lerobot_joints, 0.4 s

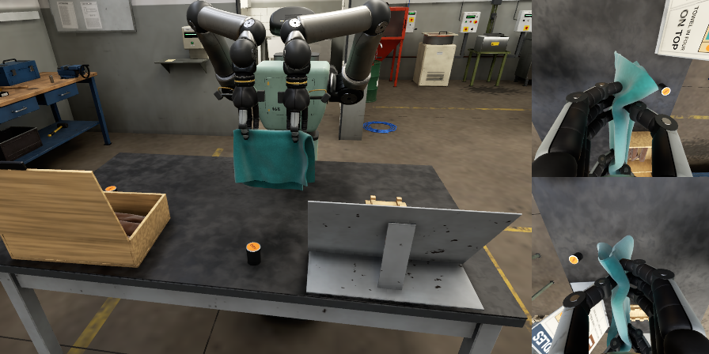R joints 146 12 -126 93 -66 51 -16, 529 -77 304, 5 0 -100, -100 -2 -5, 7, tips 0 -11 143, 23 7 145, 0 14 147, -23 7 145. L joints 143 12 -122 91 -72 49 -16, 526 74 302, 4 0 -100, 100 2 4, 8, tips 0 11 143, 23 -7 145, 0 -14 147, -23 -9 145. Torso joints 692. Base. Camera 1485 178 666, -87 -18 -46, -19 98 -3
{"right_j1.pos": 146.2, "right_j2.pos": 12.0, "right_j3.pos": -126.3, "right_j4.pos": 92.6, "right_j5.pos": -65.7, "right_j6.pos": 50.5, "right_j7.pos": -16.3, "right_grip.pos": 6, "right_thumb_x.pos": 0.0, "right_thumb_y.pos": -11.1, "right_thumb_z.pos": 143.1, "right_index_x.pos": 23.0, "right_index_y.pos": 6.8, "right_index_z.pos": 145.0, "right_middle_x.pos": 0.0, "right_middle_y.pos": 13.9, "right_middle_z.pos": 146.6, "right_ring_x.pos": -23.0, "right_ring_y.pos": 7.5, "right_ring_z.pos": 145.0, "left_j1.pos": 143.2, "left_j2.pos": 11.5, "left_j3.pos": -122.0, "left_j4.pos": 90.6, "left_j5.pos": -71.7, "left_j6.pos": 49.2, "left_j7.pos": -16.5, "left_grip.pos": 6, "left_thumb_x.pos": 0.0, "left_thumb_y.pos": 11.2, "left_thumb_z.pos": 142.9, "left_index_x.pos": 23.0, "left_index_y.pos": -6.6, "left_index_z.pos": 144.6, "left_middle_x.pos": 0.0, "left_middle_y.pos": -14.3, "left_middle_z.pos": 146.6, "left_ring_x.pos": -23.0, "left_ring_y.pos": -8.6, "left_ring_z.pos": 144.8, "t1.pos": 691.6, "forward.pos": 0.0, "left.pos": 0.0, "turn_left.pos": 0.0}

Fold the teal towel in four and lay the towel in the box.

{"right_j1.pos": 146.2, "right_j2.pos": 12.6, "right_j3.pos": -126.3, "right_j4.pos": 93.0, "right_j5.pos": -65.6, "right_j6.pos": 50.1, "right_j7.pos": -16.2, "right_grip.pos": 0, "right_thumb_x.pos": 0.0, "right_thumb_y.pos": 1.2, "right_thumb_z.pos": 137.2, "right_index_x.pos": 23.0, "right_index_y.pos": 3.4, "right_index_z.pos": 142.9, "right_middle_x.pos": 0.0, "right_middle_y.pos": 2.9, "right_middle_z.pos": 142.6, "right_ring_x.pos": -23.0, "right_ring_y.pos": 3.6, "right_ring_z.pos": 143.4, "left_j1.pos": 143.1, "left_j2.pos": 11.2, "left_j3.pos": -122.0, "left_j4.pos": 90.3, "left_j5.pos": -71.8, "left_j6.pos": 49.2, "left_j7.pos": -16.3, "left_grip.pos": 0, "left_thumb_x.pos": 0.0, "left_thumb_y.pos": -0.6, "left_thumb_z.pos": 137.2, "left_index_x.pos": 23.0, "left_index_y.pos": -4.4, "left_index_z.pos": 143.1, "left_middle_x.pos": 0.0, "left_middle_y.pos": -4.3, "left_middle_z.pos": 143.0, "left_ring_x.pos": -23.0, "left_ring_y.pos": -4.1, "left_ring_z.pos": 142.9, "t1.pos": 691.6, "forward.pos": 5.4, "left.pos": -52.8, "turn_left.pos": 0.2}
